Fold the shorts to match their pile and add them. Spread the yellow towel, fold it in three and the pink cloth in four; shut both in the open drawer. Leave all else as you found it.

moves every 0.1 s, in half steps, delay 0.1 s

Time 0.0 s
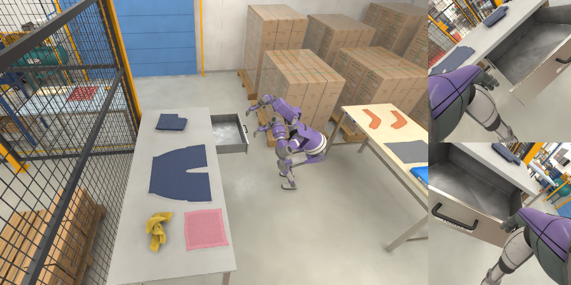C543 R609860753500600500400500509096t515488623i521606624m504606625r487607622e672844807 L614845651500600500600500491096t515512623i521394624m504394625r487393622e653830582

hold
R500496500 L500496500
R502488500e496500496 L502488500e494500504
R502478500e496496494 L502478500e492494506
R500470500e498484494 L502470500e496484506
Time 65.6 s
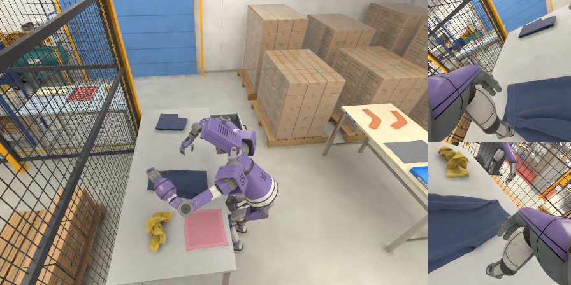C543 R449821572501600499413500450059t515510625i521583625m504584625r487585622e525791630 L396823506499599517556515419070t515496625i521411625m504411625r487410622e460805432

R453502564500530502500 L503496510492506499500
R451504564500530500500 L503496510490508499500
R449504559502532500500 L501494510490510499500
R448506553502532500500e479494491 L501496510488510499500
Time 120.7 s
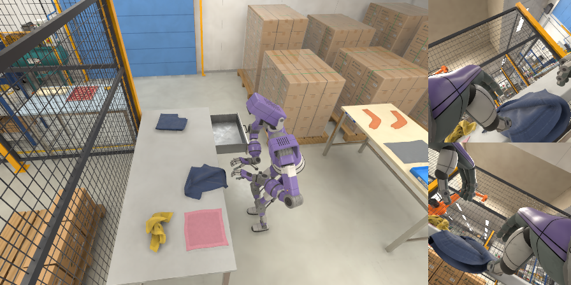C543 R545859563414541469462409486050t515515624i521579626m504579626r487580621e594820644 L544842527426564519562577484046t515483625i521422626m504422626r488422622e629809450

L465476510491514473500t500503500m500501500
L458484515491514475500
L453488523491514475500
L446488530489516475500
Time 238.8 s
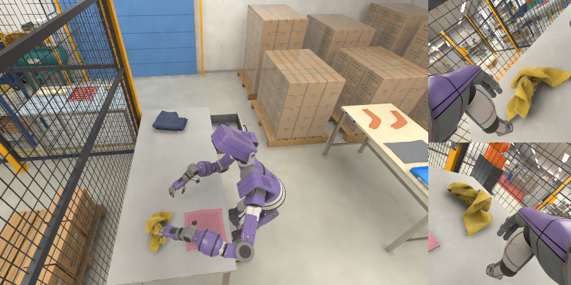C543 R438840483482598489416479451059t515509624i521584625m504584625r488584622e518832542 L437825399475597508591526467059t515490624i521416625m504416625r487415622e540787361

R496500494503490499500t500501500i500499500m500499500
R493500489503482499500
R492502487503478497500t500502500i500498500m500498500r500498500
R490502484503474497500t501505500i500498500
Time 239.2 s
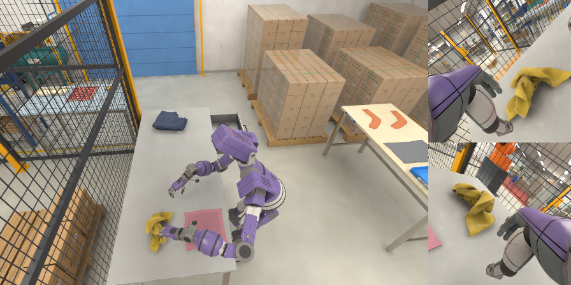C543 R437840481483598489419480444059t515510624i521584625m504583625r488584622e515831543 L437825399475597508591526467059t515490624i521416625m504416625r487415622e540787361

R488502479505468497500t500502500i500498500m500498500
R486502477506468496500t500505500i500497500r500499500
R486502477504468495500t500501500i500498500m500498500r500498500
R486504477504468495500t500504500i500498500
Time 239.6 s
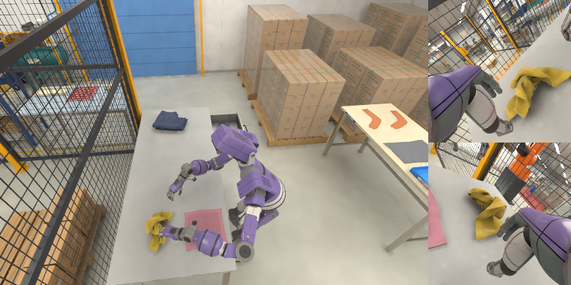C543 R434841477488599490433484427053t515513624i521581625m504581625r488582622e507826544 L437825399475597508591526467059t515490624i521416625m504416625r487415622e540787361

R485506474506468496500t500501500m500498500r500498500
R482508471505468497500t500503500i500498500r500498500
R479510466505468497500t500507500i500495500m500497500r500497500
R477514461503468497500t500501500i500499500m500499500
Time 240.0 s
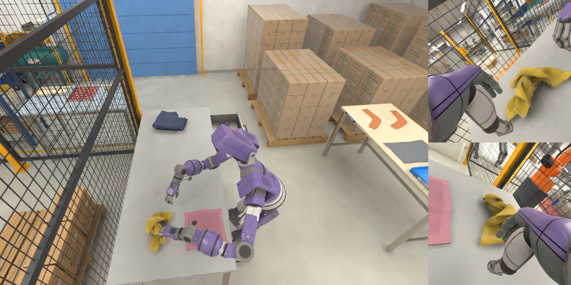C543 R431842471494599491453489413048t515516624i521579625m504579625r488580622e499820540 L437825399475597508591526467059t515490624i521416625m504416625r487415622e540787361

R474520456503470497500t500498500m500499500
R474528456503482497500i500501500
R476536459503490499500 L500500500
R483544469
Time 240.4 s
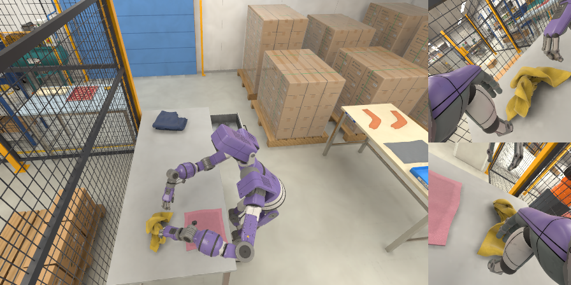C543 R426846463498600493471493405046t515517624i521578625m504578625r488578622e490813531 L437826399475597508591526467059t515490624i521416625m504416625r487415622e540787361

R489544482
R493538489
R496526492
R499512497
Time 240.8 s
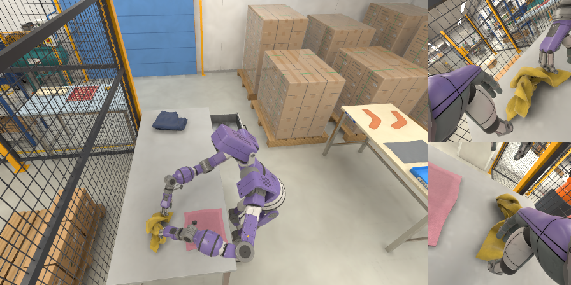C543 R423855458499600494473494404046t515516624i521577625m504578625r488578622e489812524 L437825399475597508591526467059t515490624i521416625m504416625r487415622e540787361

hold
hold
hold
R500502500
R498504499
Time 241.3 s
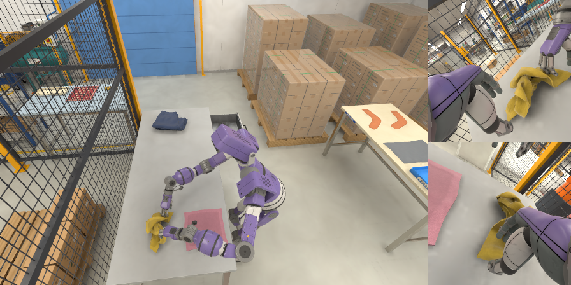C543 R423857457498600494473493404046t515516624i521577625m504578625r488578622e489812523 L437825399475597508591526467059t515490624i521416625m504416625r487415622e540787361

R498508499
R500510500
R500510500
R500510500
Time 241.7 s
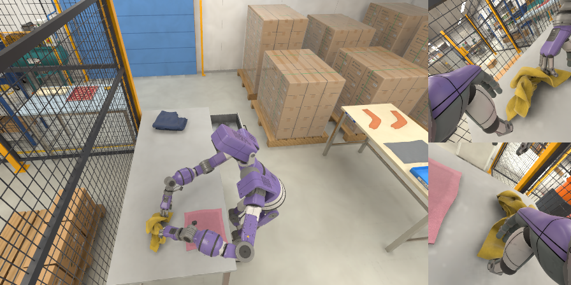C543 R423858457498600494473493404046t515516624i521577625m504578625r488578622e489812523 L437826399475597508591526467059t515490624i521416625m504416625r487415622e540787361

R500512500
R500514500
R500512500
R500510500
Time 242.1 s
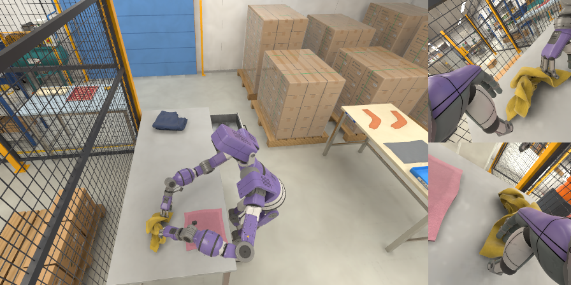C543 R423861457498600494473493404046t515516624i521577625m504578625r488578622e490812522 L437826399475597508591526467059t515490624i521416625m504416625r487415622e540787361

R500512500
R500512500
R500500500
hold
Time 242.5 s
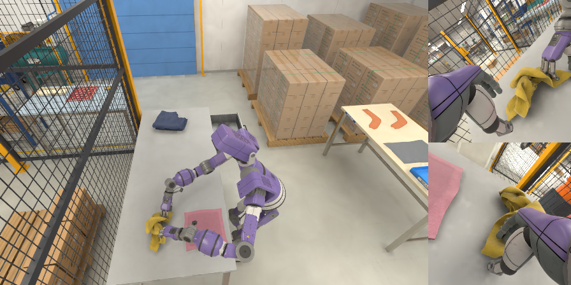C543 R423862457498600494473493404047t515516624i521577625m504578625r488578622e490812522 L437825399475597508591526467059t515490624i521416625m504416625r487415622e540787361

hold
hold
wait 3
R500502500
R500504500
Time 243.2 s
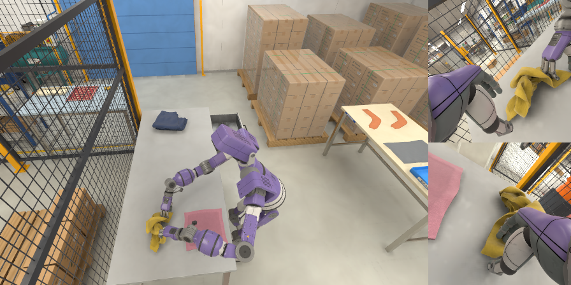C543 R423862457498600494473493404046t515516624i521577625m504578625r488578622e490812522 L437825399475597508591526467059t515490624i521416625m504416625r487415622e540787361

R500506500
Rt500503500i500497500m500497500r500497500
R501506498t500504500m500499500r500494500
Rt500512499i500494499m500497499
R499504496t501523496i499489498m500494499r500496500
R499504496t502524494i499488497m500493498r500497500
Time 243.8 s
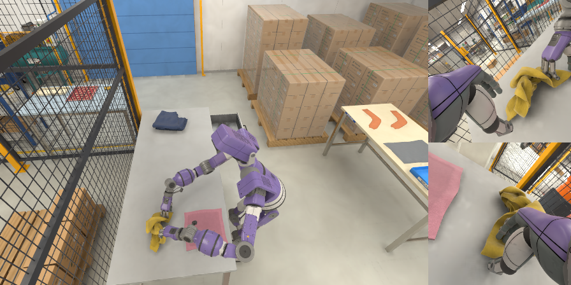C543 R423862457498600494473494404041t515519624i521574625m504576625r488573622e490812522 L437825399475597508591526467059t515490624i521416625m504416625r487415622e540787361

R499502496t502525492i500485496m501490498r500496500
R499502496t502518493i500487497m501491498r500494500
R499502496t501512496i500489498m500492499r500494500
R499502496t501510496i500489497m500493499r500495500
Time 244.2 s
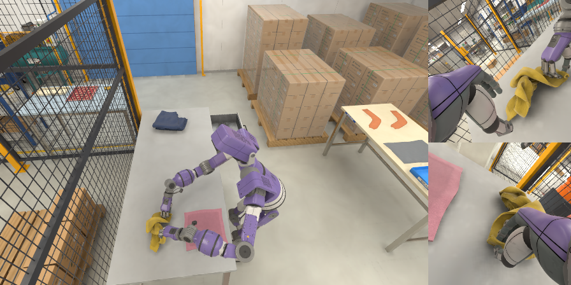C543 R422863456498600494473493404005t517544618i521562623m504566623r488568622e490812521 L437826399475597508591526467059t515490624i521416625m504416625r487415622e540787361

R499504496t501511496i500488497m500493499r500496500
R499504496t501512495i499487496m500493498r500496500
R499504496t501514494i499487496m500493498r500496500
R499504496t501515494i499486495m500493498
